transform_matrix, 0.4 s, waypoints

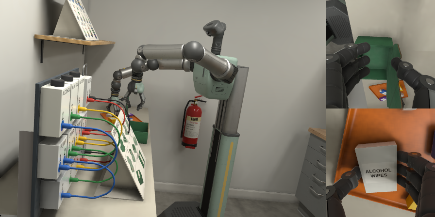R 627 -451 873, 1 0 -100, -63 78 -1, 51, tips 0 -38 145, 23 31 146, 0 31 146, -23 32 147. L 577 189 1096, -4 -18 -98, 97 -22 0, 34, tips 0 26 145, 23 -25 146, 0 -25 146, -23 -25 147. Base. Camera 849 1787 1451, -26 -94 -21, -96 24 13
right matrix: -0.776 -0.631 0.012 0.627 -0.631 0.776 0.003 -0.451 -0.011 -0.005 -1.000 0.873; gripper: 0.051; thumb: 0.000 -0.038 0.145; index: 0.023 0.031 0.146; middle: 0.000 0.031 0.146; ring: -0.023 0.032 0.147
left matrix: 0.220 0.975 -0.040 0.577 0.958 -0.224 -0.182 0.189 -0.186 0.002 -0.983 1.096; gripper: 0.034; thumb: 0.000 0.026 0.145; index: 0.023 -0.025 0.146; middle: 0.000 -0.025 0.146; ring: -0.023 -0.025 0.147
base: 0.000 0.000 0.000

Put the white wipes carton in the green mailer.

right matrix: -0.764 -0.644 0.027 0.621 -0.644 0.765 0.004 -0.442 -0.023 -0.014 -1.000 0.923; gripper: 0.037; thumb: 0.000 -0.028 0.143; index: 0.023 0.026 0.146; middle: 0.000 0.027 0.146; ring: -0.023 0.027 0.146
left matrix: 0.220 0.975 -0.041 0.577 0.958 -0.224 -0.181 0.189 -0.185 0.001 -0.983 1.096; middle: 0.000 -0.025 0.147
